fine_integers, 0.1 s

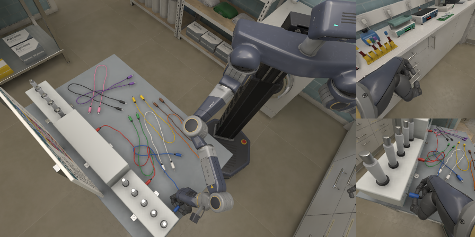R 630 -323 44, 44 -15 -88, -56 -82 -14, 3, tips 17 34 106, 19 58 107, 6 45 62, -10 43 56, -22 42 51. L 443 400 130, 24 -35 -91, -82 -57 0, 9, tips 17 -30 106, 18 -65 108, 7 -43 74, -10 -40 66, -21 -39 60. Base. Camera 713 -395 982, -48 -2 -88, -21 97 10
62993,-32331,4423,28889,-9494,7561,264,1749,3385,10598,1905,5760,10738,613,4538,6247,-1041,4262,5580,-2196,4177,5068,44292,39998,13027,25585,-13299,5702,919,1698,-2961,10623,1753,-6462,10765,652,-4297,7438,-1000,-4003,6621,-2105,-3941,5962,0,0,0

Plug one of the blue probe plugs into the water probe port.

63154,-32464,4390,28877,-9500,7586,43,1897,4386,10148,2047,4603,10185,612,4457,6291,-1063,4286,5552,-2126,4099,5125,44320,39988,13019,25591,-13300,5681,946,1704,-2962,10624,1746,-6430,10751,650,-4332,7404,-1005,-3994,6621,-2074,-3944,5962,5,-7,2
